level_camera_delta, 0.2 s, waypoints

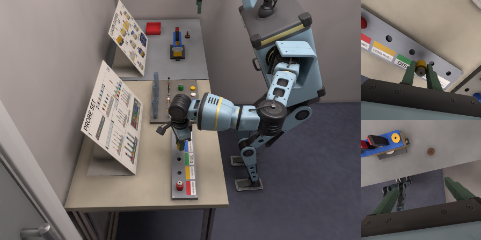R 109 718 1680, 0 100 0, -2 0 100, 110. L -2 882 745, 0 100 0, -35 0 94, 26. Base. Camera 935, 0 70 71, 100 0 0

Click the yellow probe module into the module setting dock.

R500499500 L498499449499491500474 B500500500
